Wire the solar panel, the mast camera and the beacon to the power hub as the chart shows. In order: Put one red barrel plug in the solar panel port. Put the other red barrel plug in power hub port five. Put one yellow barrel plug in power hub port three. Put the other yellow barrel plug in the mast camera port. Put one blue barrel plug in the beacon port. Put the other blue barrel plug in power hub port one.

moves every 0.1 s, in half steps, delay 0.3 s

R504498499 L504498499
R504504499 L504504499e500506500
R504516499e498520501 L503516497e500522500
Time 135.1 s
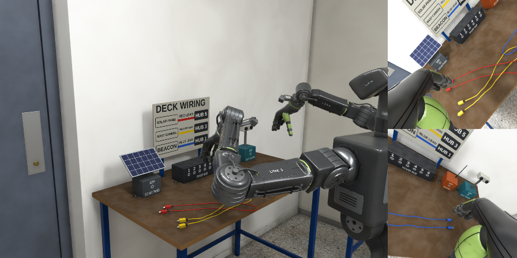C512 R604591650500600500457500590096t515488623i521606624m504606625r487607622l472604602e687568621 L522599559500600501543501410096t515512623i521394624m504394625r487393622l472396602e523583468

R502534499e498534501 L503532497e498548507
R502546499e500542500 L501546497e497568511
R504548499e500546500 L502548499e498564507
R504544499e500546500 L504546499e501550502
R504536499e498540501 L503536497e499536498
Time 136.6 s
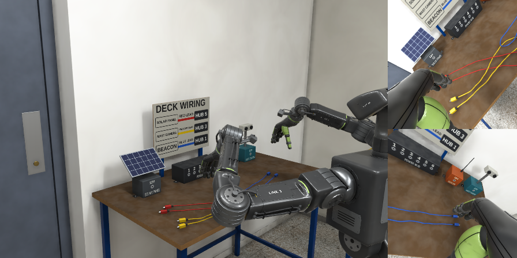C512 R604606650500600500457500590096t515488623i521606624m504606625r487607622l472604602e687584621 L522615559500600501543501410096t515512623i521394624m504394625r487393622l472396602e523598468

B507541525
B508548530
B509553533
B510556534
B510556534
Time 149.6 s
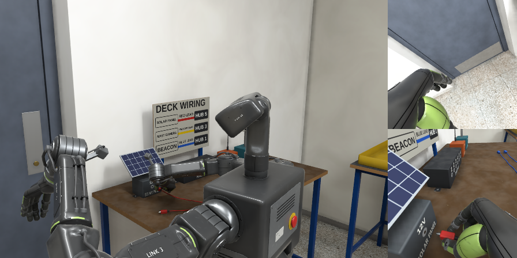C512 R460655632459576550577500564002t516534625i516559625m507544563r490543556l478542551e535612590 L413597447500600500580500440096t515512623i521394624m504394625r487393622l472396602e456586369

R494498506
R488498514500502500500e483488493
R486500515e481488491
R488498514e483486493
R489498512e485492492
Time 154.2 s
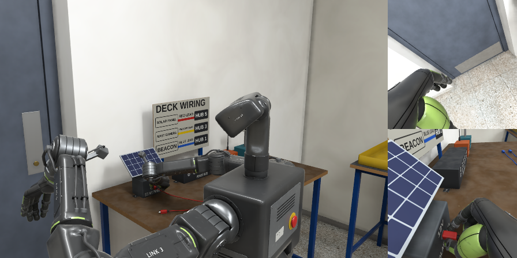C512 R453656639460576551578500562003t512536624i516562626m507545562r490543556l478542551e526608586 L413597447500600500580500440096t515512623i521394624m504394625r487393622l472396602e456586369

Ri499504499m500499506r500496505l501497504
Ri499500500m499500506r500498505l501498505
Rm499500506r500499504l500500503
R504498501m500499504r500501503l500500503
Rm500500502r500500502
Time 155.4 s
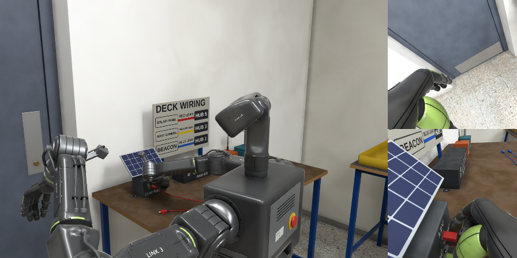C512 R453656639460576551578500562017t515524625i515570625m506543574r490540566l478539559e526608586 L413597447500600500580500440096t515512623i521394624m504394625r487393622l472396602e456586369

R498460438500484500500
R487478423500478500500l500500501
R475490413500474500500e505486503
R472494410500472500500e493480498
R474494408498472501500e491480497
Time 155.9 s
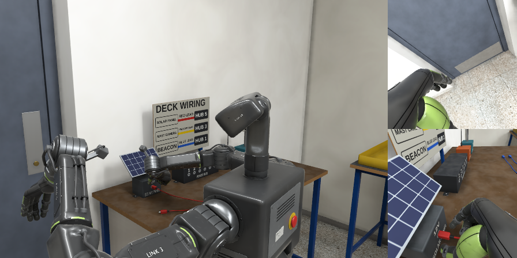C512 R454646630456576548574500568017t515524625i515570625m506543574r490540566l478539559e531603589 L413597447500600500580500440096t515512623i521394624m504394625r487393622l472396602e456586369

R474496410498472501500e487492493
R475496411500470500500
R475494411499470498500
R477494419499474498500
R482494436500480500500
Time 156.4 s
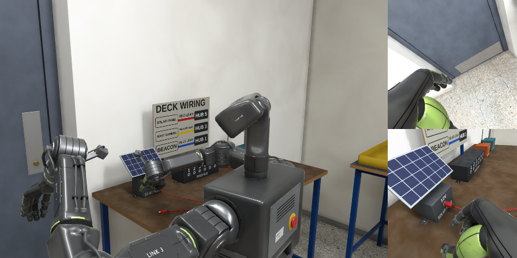C512 R446644605445576535554500584017t515524625i515570625m506543574r490540566l478539560e530599589 L413597447500600500580500440096t515512623i521394624m504394625r487393622l472396602e456585369

R490496459498488501500
R497498482498494501500
hold
hold
hold
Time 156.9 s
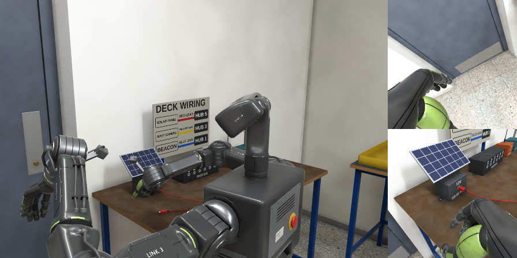C512 R440643586440576523536500593017t515524625i515570625m506543574r490540566l478539560e526599587 L413598447500600500580500440096t515512623i521394624m504394625r487393622l472396602e456585369

B500498500
B500491500
B500480500
B499468500
B499457500
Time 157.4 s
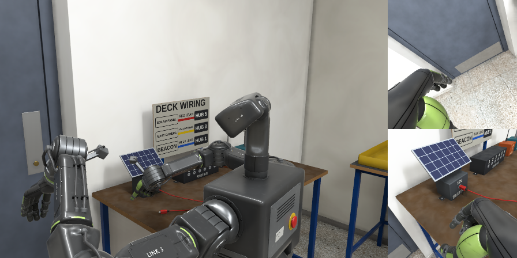C512 R440643585439576522535500594017t515524625i515570625m506543574r490540566l478539560e527599587 L413598447500600500580500440096t515512623i521394624m504394625r487393622l472396602e456585370

B499449499
B499442499
B498438499
B498435500
B498434500
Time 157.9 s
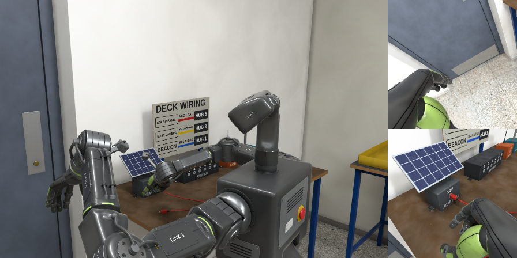C512 R452643600439576522535500594017t515524625i515570625m506543574r490540566l478539560e539599602 L425597462499600500580500440096t515512623i521394624m504394625r487393622l472396602e468584384

L504496501500500500500 B499435500
B499439499
B499444499
B499452500
B499460500
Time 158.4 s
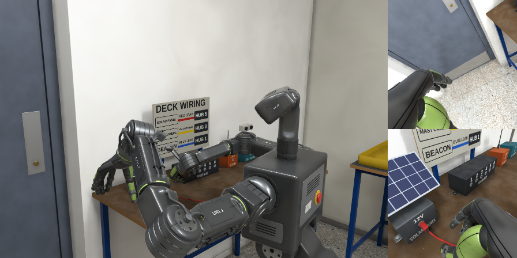C512 R474643628439576522535500594017t515524625i515570625m506543574r490540566l478539560e560599629 L447597489500600500580500439096t515512623i521394624m504394625r487393622l472396602e489585411

B499470500
L498500494 B499481500
hold
hold
hold
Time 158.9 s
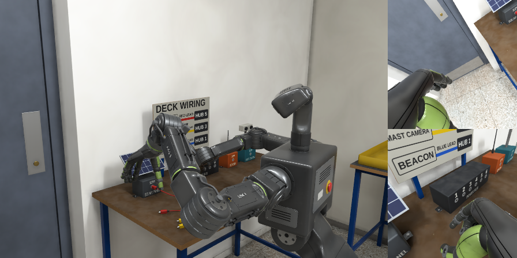C512 R490643647439576522535501594017t515524625i515570625m506543574r490540566l478539560e576599648 L462597509500600500579500439096t515512623i521394624m504394625r487393622l472396602e504585431

hold
hold
hold
R498500480500494500500
R490502453500486500500
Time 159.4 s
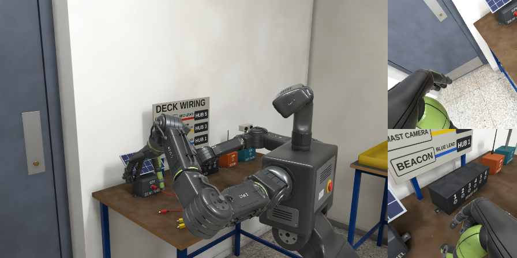C512 R490643648440576523535500594017t515524625i515570625m506543574r490540566l478539560e577599649 L462598509500600500579500439096t515512623i521394624m504394625r487393622l472396602e505585432

R483504430500480500500
R479506419500476500500
R479508412500472500500
R479508410500472500500
R479506412500472500500
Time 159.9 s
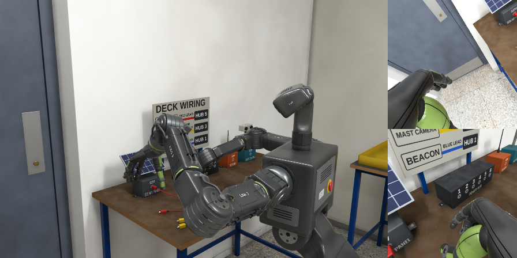C512 R488644639438576517527500596017t515524625i515570625m506543574r490540566l478539560e574599647 L462597510500600500579500439096t515512623i521394624m504394625r487393622l472396602e506585432

R479506410500472500500
R479508412498474501500
R480510416498474501500
R482520428501476502500
R487530443501482502500
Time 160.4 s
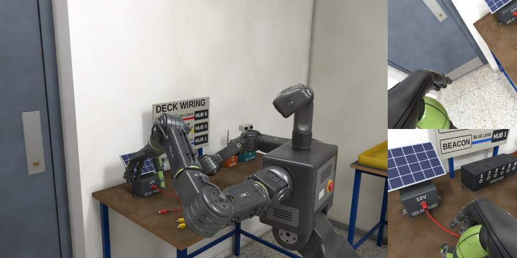C512 R482647614436577501501500600017t515524625i515570625m506543574r490540566l478539560e566600641 L463597510500600500579500439096t515512623i521394624m504394625r487393622l472396602e506585432

R494536466500490500500
R498534488
R503522501
hold
R504498501
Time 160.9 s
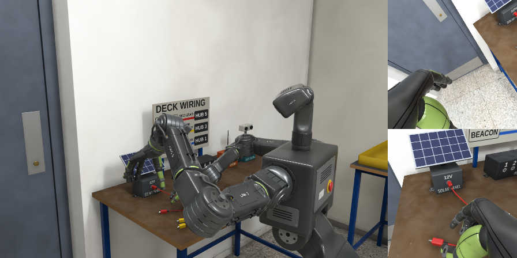C512 R477653596436576489483500599017t515524625i515570625m506543574r490540566l478539560e560604634 L463597509500600500579500439096t515512623i521394624m504394625r487393622l472396602e506585432

hold
hold
hold
R500498500
R500496500
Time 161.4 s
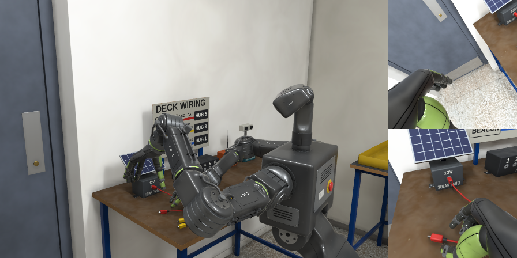C512 R477656596436576489483500599017t515524625i515570625m506543574r490540566l478539560e560606634 L463597510500600500579500439096t515512623i521394624m504394625r487393622l472396602e506585432

hold
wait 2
R484508501500498500500
R467518502500496500500
R467526502500496500500
R477530501
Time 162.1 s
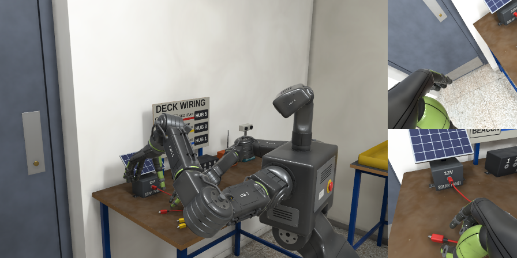C512 R477656596437576489483500599017t515524625i515570625m506543574r490540566l478539560e559606634 L463597510500600500579500439096t515512623i521394624m504394625r487393622l472396602e506585432

R489530499
R500524500
R504512501
hold
R503502501
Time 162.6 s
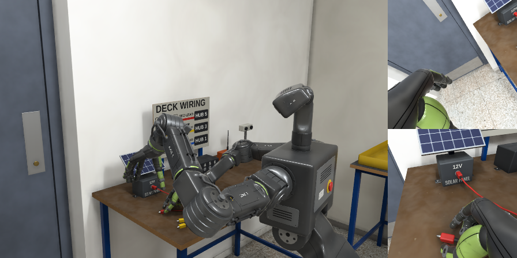C512 R470664596437577488481500598017t515524625i515570625m506543574r490540566l478539560e557610630 L462598510500600500579500439096t515512623i521394624m504394625r487393622l472396602e506585432

Rt498499499
Rt498506499i500495500
Rt498505500
R502500499t499504500i500495500
Rt499504500i500494500
Rt499504500i500495500
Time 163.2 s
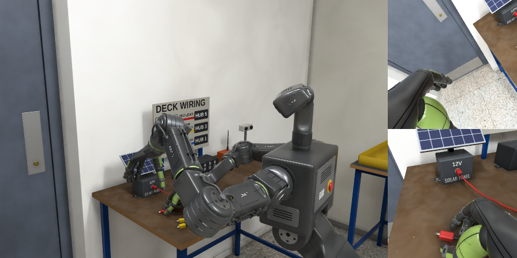C512 R470665596437576488481500598014t516527624i515568626m506543574r490540566l478539560e557611630 L463597509500600500579500439096t515512623i521394624m504394625r487393622l472396602e506585432

Rt499504500i501494500
Rt499504500i501494500
R503500501t499505500i501494500
Rt499503500i500497500
Rt499506498i501493497r500500499l501500499
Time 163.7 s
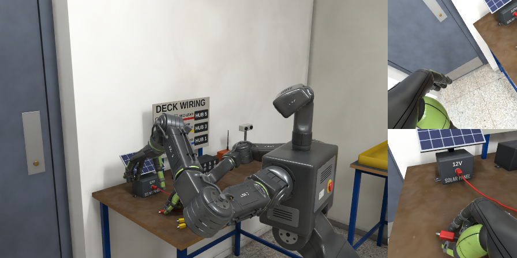C512 R470665596437576487481500598005t516532625i516560626m506543574r490540566l478539560e557610630 L463597510500600500579500439096t515512623i521394624m504394625r487393622l472396602e506585432

Rt500513495i502487494m500500497r500500497l501500497
Rt500518493i503483493
Rm500500497r500500497l501500497
Rm500500497r500500497
Rm500500497l501500498
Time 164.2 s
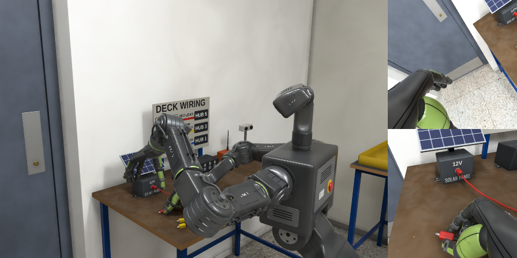C512 R470665596437576487481500598002t517533624i516557625m506543572r490540564l479539558e557610630 L463597509500600500579500439096t515512623i521394624m504394625r487393622l472396602e506585432

Rm500500497r500500497l500500498
hold
Rm500500497r500501497l500500498
hold
Rm500500497r500501498l500501498
R503494501
R503474501
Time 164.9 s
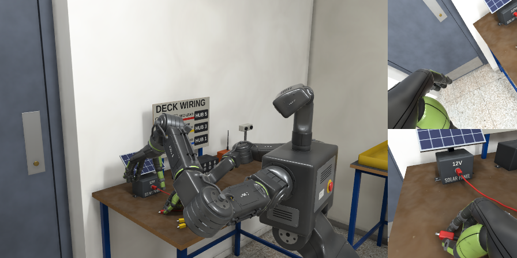C512 R470665596437577487481500598001t517534624i517557625m506544566r490540558l479539553e557611630 L463597510500600500579500439096t515512623i521394624m504394625r487393622l472396602e506585432

R502450499t501513496i501486495m500501499r500501499l500501499
R505434503t501508498i500491497
R511426509500502500500t501506498i500492497m500501499r499502499l500501499
R526434532498510501500
R539450553498518501500t501507498i501493498
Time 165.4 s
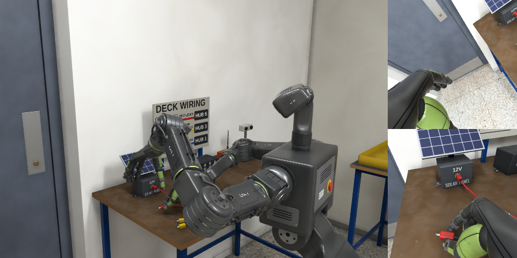C512 R470659596437577488481500598002t516534624i516558625m507544563r490541557l478541551e557608631 L463597510500600500579500439096t515512623i521394624m504394625r487393622l472396602e506585432

R552472574500524500500t501509498i501493498m500500501l500500501
R561490582500526500500t501511497i501491497
R564500587500526500500t501512497i502488496
R563502587500528500500t501513496i502486495m500500499l501500500
R562502586500528500500t501507498i501491497l501500499
